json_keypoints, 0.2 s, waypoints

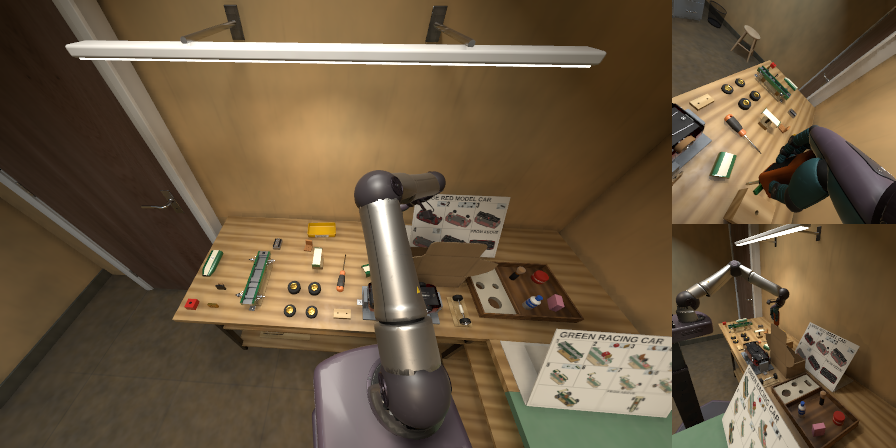R 582 -141 275, 9 0 -100, 14 99 1, 29, tips 17 24 124, 22 63 124, 2 73 126, -13 67 121, -28 88 110. Base. Camera 23 141 926, 67 -10 -73, -15 -99 0
{"arm": {"points": [570.5, -141.1, 394.6, 578.0, -165.1, 274.7, 585.0, -116.7, 275.5], "thumb": [16.6, 24.1, 124.3], "index": [22.3, 62.6, 124.5], "middle": [2.3, 73.5, 126.5], "ring": [-12.9, 67.3, 120.9], "little": [-27.8, 88.0, 109.6]}, "base": [0.0, 0.0, 0.000]}

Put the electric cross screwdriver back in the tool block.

{"arm": {"points": [618.4, -162.5, 376.3, 630.8, -180.6, 257.1, 637.8, -147.2, 257.7], "thumb": [17.3, 56.4, 112.7], "index": [21.0, 54.7, 121.7], "middle": [4.6, 50.7, 117.4], "ring": [-12.2, 63.5, 119.9], "little": [-27.8, 89.0, 109.6]}, "base": [-0.2, 0.0, 0.000]}
